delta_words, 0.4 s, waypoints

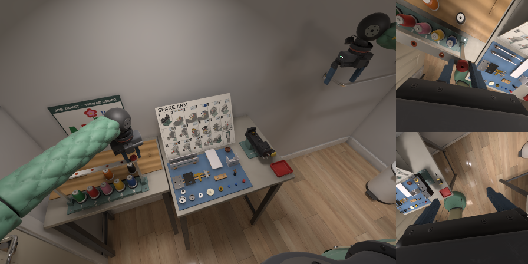R 613 432 716, 0 100 0, 99 0 13, 110. L -272 641 461, 0 100 0, 86 0 50, 37. Base. Camera 1722, 0 73 69, 100 0 0

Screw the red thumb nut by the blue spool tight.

R right 0 tipaway 0 L right 0 ccw 53 B500500500
